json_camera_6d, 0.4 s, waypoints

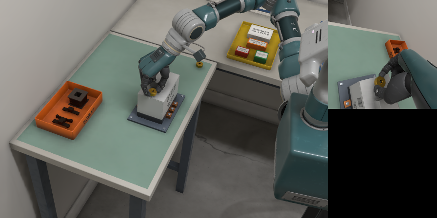R -33 -54 1255, -7 70 71, -89 28 -37, 10, tips 15 29 124, 16 62 125, 7 45 63, -10 43 56, -22 42 51. Base. Camera 977, 7 -70 -71
{"arm": {"position": [-0.033, -0.054, 1.255], "rotation": [0.452, 0.655, -0.605, -0.889, 0.276, -0.366], "gripper": 0.010, "thumb": [0.015, 0.029, 0.124], "index": [0.016, 0.062, 0.125], "middle": [0.007, 0.045, 0.063], "ring": [-0.010, 0.043, 0.056], "little": [-0.022, 0.042, 0.051]}, "base": [0.000, 0.000, 0.000]}

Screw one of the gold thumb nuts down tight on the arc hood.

{"arm": {"position": [-0.034, -0.055, 1.257], "rotation": [-0.229, 0.679, -0.697, -0.971, -0.210, 0.115], "gripper": 0.000, "thumb": [0.017, 0.045, 0.119], "index": [0.018, 0.050, 0.120], "middle": [0.007, 0.045, 0.063], "ring": [-0.010, 0.043, 0.056], "little": [-0.021, 0.042, 0.051]}, "base": [0.000, 0.000, 0.000]}
